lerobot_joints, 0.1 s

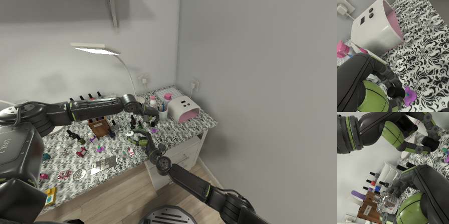R joints 25 2 -68 84 112 17 12, 425 240 849, 7 99 15, 99 -5 -13, 30, tips 17 22 124, 24 67 125, 7 67 125, -10 43 56, -22 42 51. L joints 86 46 -100 96 76 -43 12, 537 155 825, 0 4 -100, -73 68 3, 15, tips 15 -29 124, 24 -57 125, 7 -59 125, -10 -43 56, -22 -42 51. Torso joints 353. Base. Head 7 42. Camera 105 12 1328, 73 9 -68, 12 -99 0
{"right_j1.pos": 24.8, "right_j2.pos": 1.9, "right_j3.pos": -67.6, "right_j4.pos": 84.4, "right_j5.pos": 112.4, "right_j6.pos": 17.5, "right_j7.pos": 11.5, "right_grip.pos": 31, "right_thumb_x.pos": 16.5, "right_thumb_y.pos": 21.9, "right_thumb_z.pos": 124.3, "right_index_x.pos": 24.3, "right_index_y.pos": 66.7, "right_index_z.pos": 124.9, "right_middle_x.pos": 7.2, "right_middle_y.pos": 66.5, "right_middle_z.pos": 125.3, "right_ring_x.pos": -9.9, "right_ring_y.pos": 43.3, "right_ring_z.pos": 55.7, "right_little_x.pos": -21.7, "right_little_y.pos": 41.6, "right_little_z.pos": 51.0, "left_j1.pos": 85.6, "left_j2.pos": 46.3, "left_j3.pos": -99.7, "left_j4.pos": 96.2, "left_j5.pos": 76.4, "left_j6.pos": -42.8, "left_j7.pos": 12.0, "left_grip.pos": 15, "left_thumb_x.pos": 14.7, "left_thumb_y.pos": -28.5, "left_thumb_z.pos": 123.7, "left_index_x.pos": 24.0, "left_index_y.pos": -56.9, "left_index_z.pos": 125.1, "left_middle_x.pos": 6.7, "left_middle_y.pos": -59.4, "left_middle_z.pos": 125.1, "left_ring_x.pos": -10.0, "left_ring_y.pos": -42.7, "left_ring_z.pos": 56.1, "left_little_x.pos": -22.0, "left_little_y.pos": -41.8, "left_little_z.pos": 51.1, "t1.pos": 352.8, "forward.pos": 0.0, "left.pos": 0.0, "turn_left.pos": 0.0, "pan.pos": 6.9, "tilt.pos": 42.4}

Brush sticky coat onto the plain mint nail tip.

{"right_j1.pos": 24.8, "right_j2.pos": 1.9, "right_j3.pos": -67.6, "right_j4.pos": 84.4, "right_j5.pos": 112.4, "right_j6.pos": 17.5, "right_j7.pos": 11.5, "right_grip.pos": 16, "right_thumb_x.pos": 20.3, "right_thumb_y.pos": 58.9, "right_thumb_z.pos": 110.3, "right_index_x.pos": 21.1, "right_index_y.pos": 48.5, "right_index_z.pos": 119.0, "right_middle_x.pos": 5.6, "right_middle_y.pos": 47.0, "right_middle_z.pos": 116.4, "right_ring_x.pos": -10.0, "right_ring_y.pos": 42.8, "right_ring_z.pos": 55.8, "right_little_x.pos": -21.0, "right_little_y.pos": 40.7, "right_little_z.pos": 51.9, "left_j1.pos": 85.6, "left_j2.pos": 46.3, "left_j3.pos": -99.7, "left_j4.pos": 96.2, "left_j5.pos": 76.4, "left_j6.pos": -42.9, "left_j7.pos": 12.0, "left_grip.pos": 0, "left_thumb_x.pos": 15.8, "left_thumb_y.pos": -44.3, "left_thumb_z.pos": 118.8, "left_index_x.pos": 22.4, "left_index_y.pos": -50.5, "left_index_z.pos": 122.9, "left_middle_x.pos": 6.0, "left_middle_y.pos": -49.4, "left_middle_z.pos": 120.1, "left_ring_x.pos": -10.0, "left_ring_y.pos": -42.2, "left_ring_z.pos": 55.9, "left_little_x.pos": -21.2, "left_little_y.pos": -41.0, "left_little_z.pos": 51.1, "t1.pos": 352.8, "forward.pos": 0.0, "left.pos": 0.0, "turn_left.pos": 0.0, "pan.pos": 6.8, "tilt.pos": 42.3}
